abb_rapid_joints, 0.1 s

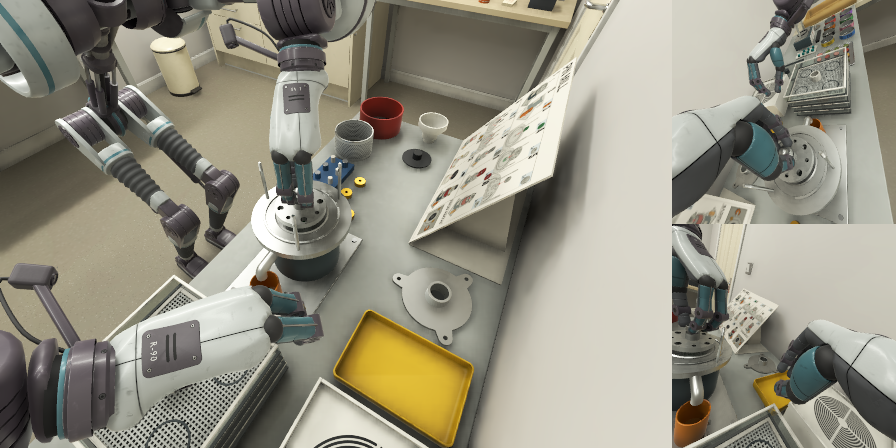R joints -39 115 70 83 153 -41 -52, 857 -356 180, 15 46 -88, 69 58 43, 15, tips 21 40 153, 30 76 154, 6 75 154. L joints 129 22 -82 98 80 -65 23, 745 -158 189, 0 0 -100, -57 82 0, 14, tips 24 -42 153, 34 -75 154, 8 -76 154. Torso joints 286. Base. Camera 978 -442 540, -31 55 -77, 86 50 1
T_ROB_R: MoveAbsJ [-39.1,115.1,69.5,82.8,152.9,-40.6,-51.6], vmax, fine, tool0;
T_ROB_R: g_MoveTo 14.8;
T_ROB_R: Set_thumb [21.4,40.3,153.4];
T_ROB_R: Set_index [29.7,75.5,154.2];
T_ROB_R: Set_middle [6.0,75.4,154.1];
T_ROB_L: MoveAbsJ [128.5,22.3,-81.5,97.5,79.9,-64.8,22.7], vmax, fine, tool0;
T_ROB_L: g_MoveTo 13.7;
T_ROB_L: Set_thumb [24.4,-41.7,152.8];
T_ROB_L: Set_index [33.6,-75.4,153.7];
T_ROB_L: Set_middle [7.5,-76.1,153.8];
Set_torso [285.9];
Set_base [0.0,0.0,0.0];

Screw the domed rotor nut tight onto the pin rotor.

T_ROB_R: MoveAbsJ [-39.1,115.0,69.6,82.8,153.0,-40.7,-51.7], vmax, fine, tool0;
T_ROB_R: Set_thumb [21.6,40.3,153.4];
T_ROB_R: Set_index [29.7,75.5,153.9];
T_ROB_R: Set_middle [6.0,75.6,154.4];
T_ROB_L: MoveAbsJ [125.9,21.5,-78.1,93.1,90.2,-64.6,0.6], vmax, fine, tool0;
T_ROB_L: g_MoveTo 0.1;
T_ROB_L: Set_thumb [23.4,-76.7,137.7];
T_ROB_L: Set_index [30.9,-59.8,147.6];
T_ROB_L: Set_middle [7.8,-60.3,146.6];
Set_base [0.0,-0.1,0.0];
